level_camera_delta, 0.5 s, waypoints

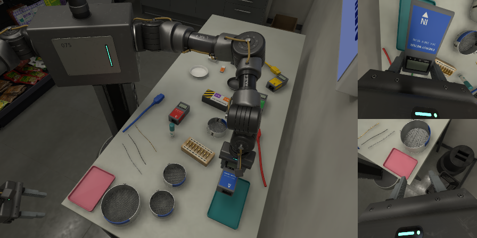R -456 767 255, 57 81 16, 28 0 -96, 58. L 198 779 394, 0 100 -1, -91 0 40, 60. Base. Camera 944, 0 78 63, 100 0 0

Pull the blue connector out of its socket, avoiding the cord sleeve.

R500499501500500500500 L520577478500501500490 B500500500
